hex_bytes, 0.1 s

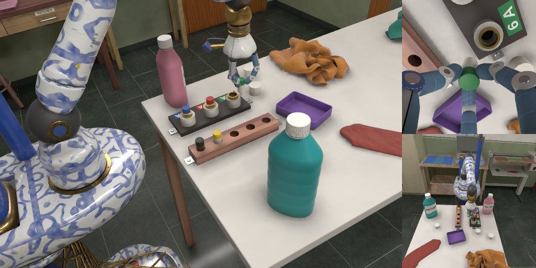R 60 543 857, 0 100 1, 56 0 83, 19, tips 0 -17 146, 15 9 146, -15 9 146. Base. Camera 669, -7 65 75, 99 11 0

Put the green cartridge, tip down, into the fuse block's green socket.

87182A814800800800F8C800800800800800800800800800800800800
